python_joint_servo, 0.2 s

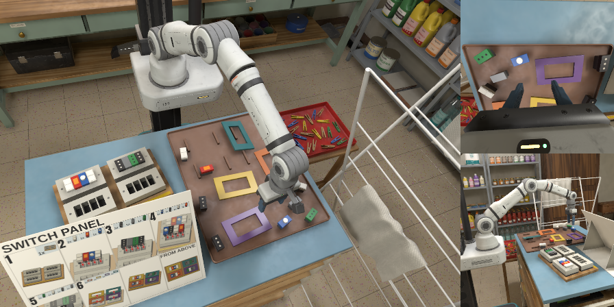R joints -12 52 60 0 67 5, 740 148 957, 0 0 -100, 12 -99 0, 58. Torso joints 505. Base. Camera 1052 -190 1779, -51 28 -81, 35 93 10
arm.servo_j([-0.212, 0.914, 1.053, 0.005, 1.177, 0.092])
arm.gripper.move(0.058)
torso.move(0.505)
base.move(0.000, 0.000, 0.000)

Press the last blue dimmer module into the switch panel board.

arm.servo_j([-0.249, 1.070, 0.780, 0.004, 1.296, -0.019])
